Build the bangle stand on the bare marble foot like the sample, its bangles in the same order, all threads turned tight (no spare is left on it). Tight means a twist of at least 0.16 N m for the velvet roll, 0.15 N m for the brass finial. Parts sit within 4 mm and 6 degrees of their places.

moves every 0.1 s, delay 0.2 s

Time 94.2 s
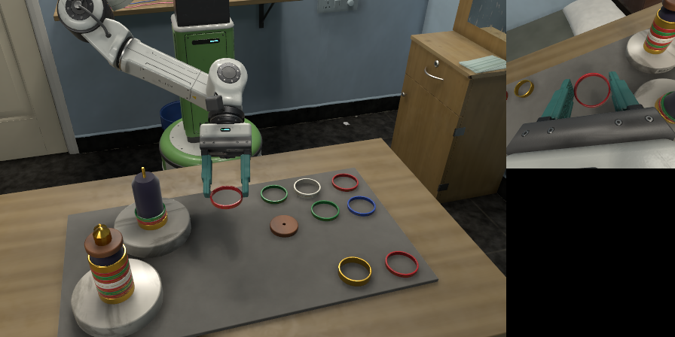C535 R486630417499556417400500501058e411572501

R454478509500504501500e474475530
R453484509500504500500
R454491509500504500500
R463497508500503500500
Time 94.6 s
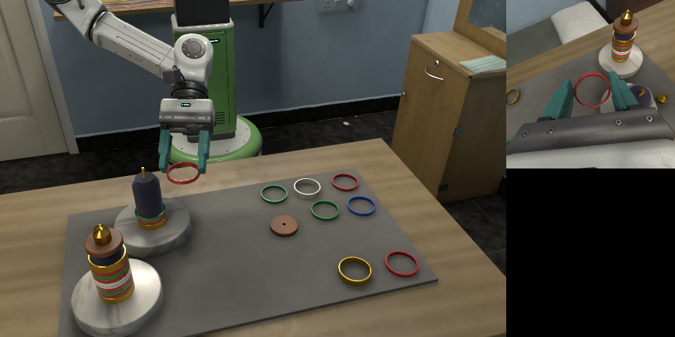C535 R466620421494556417400500507058e400561513

R475500506500502500500
R487501503500502500500
hold
hold
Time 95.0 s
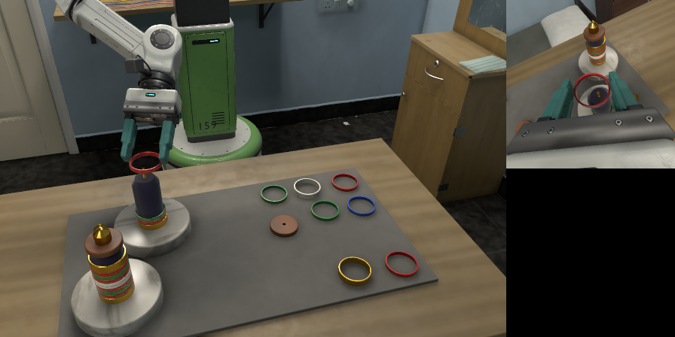C535 R453619424491556417401500511058e396557521

hold
R500509500
R500519501
R500526501
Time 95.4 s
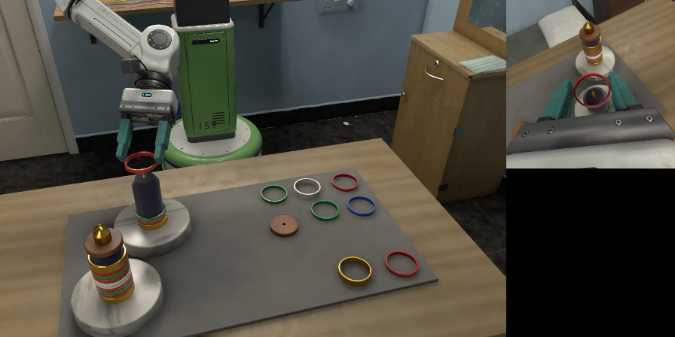C535 R452620424490556418401500512058e397558522

R500528501
R500530500
R500530500
R500530500e510521505
